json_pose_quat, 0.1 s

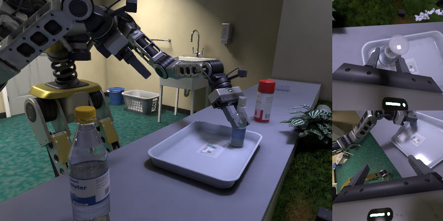R 453 -118 261, 8 78 -62, 85 -38 -37, 110. L 686 106 79, 64 -24 -73, -35 -94 0, 42. Camera 890 -602 321, -54 79 -28, 82 58 3
{"right": {"position": [0.453, -0.118, 0.261], "rotation": [0.360, -0.794, -0.427, -0.241], "gripper": 0.110}, "left": {"position": [0.686, 0.106, 0.079], "rotation": [0.065, 0.915, -0.165, 0.362], "gripper": 0.042}}

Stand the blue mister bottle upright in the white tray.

{"left": {"position": [0.686, 0.107, 0.075], "rotation": [0.063, 0.916, -0.161, 0.362], "gripper": 0.069}}
